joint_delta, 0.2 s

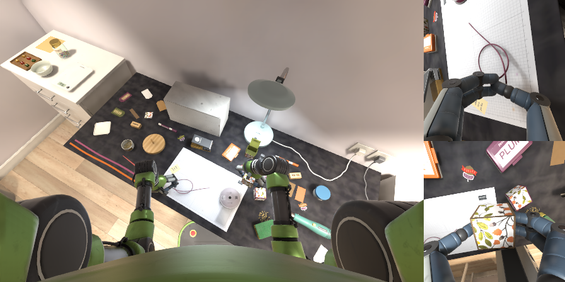R joints 2 -19 110 33 -74 119, 356 -174 143, -8 -3 -100, -55 -83 7, 50, tips 0 -34 133, 12 34 134, -12 34 134. L joints 11 -10 84 0 -89 -64, 357 191 41, 17 -55 -82, -62 58 -52, 0, tips 0 3 128, 12 -2 131, -12 -2 131. Torso joints 778. Base. Head 0 62. Camera 95 0 1015, 47 0 -88, 0 -100 0

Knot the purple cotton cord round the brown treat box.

R416509462515587495485t500503499i500497499m500497499 L499500500499501503500t500492495i500508495m500507495 B500500500
